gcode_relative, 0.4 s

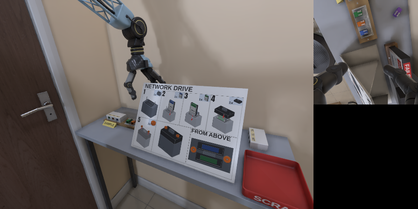R 820 -76 215, -3 -3 -100, 87 -50 -1, 75, tips 0 -50 176, 30 120 161, 0 48 178, -30 124 158. Camera 230 -400 412, 85 37 -37, 37 -93 -8

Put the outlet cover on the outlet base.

G91 G1 X6.2 Y-85.4 Z61.1 A4.2 B2.8 C-11.4 S84.2
M100 (index) 0.0 1.1 -0.4
M100 (ring) 0.0 0.5 -0.9
